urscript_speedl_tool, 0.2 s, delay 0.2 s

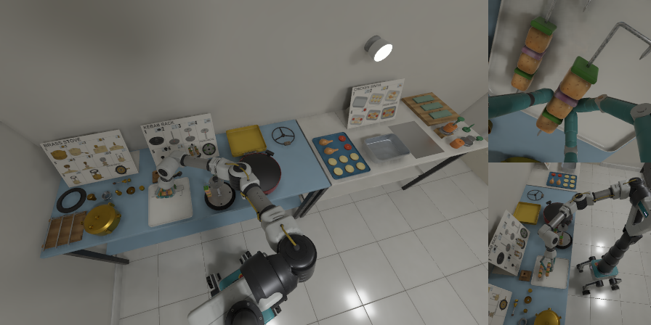R -461 1062 443, -34 93 -10, 24 -1 -97, 17, tips 0 -27 200, 5 6 197, -8 6 197. Base. Camera 1131, 0 85 53, 100 0 0

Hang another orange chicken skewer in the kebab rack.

speedl(in_tool([0.063, 0.071, -0.062, 0.18, 0.30, 0.59]), a=5)
rq_move(251)
set_thumb([0.000, 0.000, 0.000])
set_index([0.000, 0.000, 0.000])
set_middle([0.000, 0.000, 0.000])
set_base([0.000, 0.000, 0.00])
